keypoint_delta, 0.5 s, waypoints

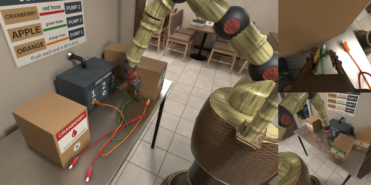R 43 654 870, 21 93 31, 69 8 -72, 36. Base. Camera 686, 5 58 81, 100 -9 0

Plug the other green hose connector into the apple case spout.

R504497511484510476482507474 B500500500
